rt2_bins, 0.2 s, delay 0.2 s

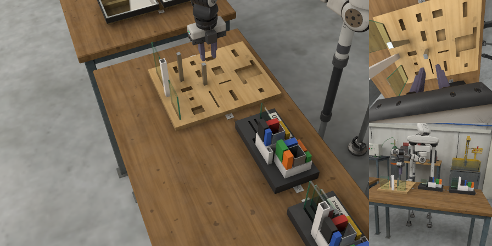R 684 -188 143, 0 0 -100, -99 12 0, 27. Base. Camera 1192 811 1071, -25 -62 -74, -89 45 -8

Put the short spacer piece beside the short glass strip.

0 128 126 121 128 128 128 193 128 128 128
